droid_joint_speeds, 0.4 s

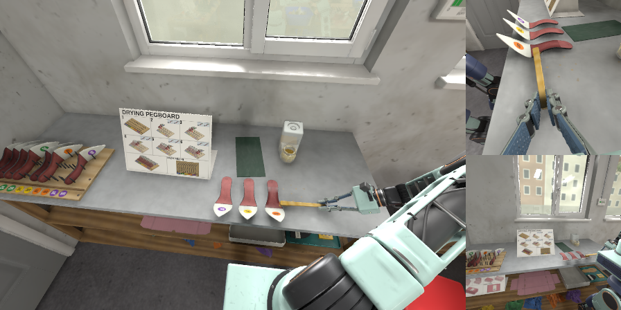R joints 54 70 6 82 30 72 11, 398 -195 29, 7 79 -61, 98 5 18, 13. Torso joints 409. Base. Head 6 49. Camera -3 143 762, 66 7 -75, 10 -99 0

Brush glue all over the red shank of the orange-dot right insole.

[-0.05, -0.11, 0.05, 0.30, 0.07, -0.21, -0.04, 0.93, 0.000, 0.000, 0.000, 0.000, 0.00, 0.00]
